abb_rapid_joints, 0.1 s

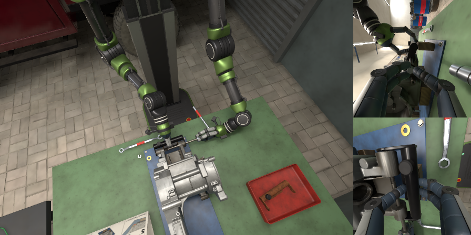R joints -20 -12 104 -27 -41 -146, 491 -115 864, 27 1 -96, -96 1 -27, 21, tips 0 -19 144, 12 19 146, -12 19 146. L joints 5 19 44 53 -75 -117, 527 35 863, 0 -100 1, 5 -1 -100, 4, tips 0 10 143, 12 -11 145, -12 -11 145. Torso joints 725. Base. Camera 769 -126 1682, -43 10 -90, 33 94 -5
T_ROB_R: MoveAbsJ [-20.5,-12.3,103.5,-26.6,-40.6,-146.5], vmax, fine, tool0;
T_ROB_R: g_MoveTo 21.0;
T_ROB_R: Set_thumb [0.0,-18.8,144.2];
T_ROB_R: Set_index [11.5,19.3,145.9];
T_ROB_R: Set_middle [-11.5,19.4,146.1];
T_ROB_L: MoveAbsJ [4.9,19.0,43.6,52.9,-74.8,-117.1], vmax, fine, tool0;
T_ROB_L: g_MoveTo 4.3;
T_ROB_L: Set_thumb [0.0,10.2,143.3];
T_ROB_L: Set_index [11.5,-11.3,145.5];
T_ROB_L: Set_middle [-11.5,-11.0,145.5];
Set_torso [724.5];
Set_base [0.0,0.0,0.0];

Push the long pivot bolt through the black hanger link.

T_ROB_R: MoveAbsJ [-20.5,-12.4,103.9,-26.5,-40.8,-146.6], vmax, fine, tool0;
T_ROB_R: g_MoveTo 6.2;
T_ROB_R: Set_thumb [0.0,8.6,129.7];
T_ROB_R: Set_index [11.5,0.1,138.8];
T_ROB_R: Set_middle [-11.5,-1.8,137.7];
T_ROB_L: MoveAbsJ [4.6,19.0,43.7,52.8,-74.5,-116.9], vmax, fine, tool0;
T_ROB_L: g_MoveTo 0.0;
T_ROB_L: Set_thumb [0.0,1.6,139.7];
T_ROB_L: Set_index [11.5,-3.8,142.6];
T_ROB_L: Set_middle [-11.5,-3.4,142.7];
Set_base [0.0,-0.2,0.0];
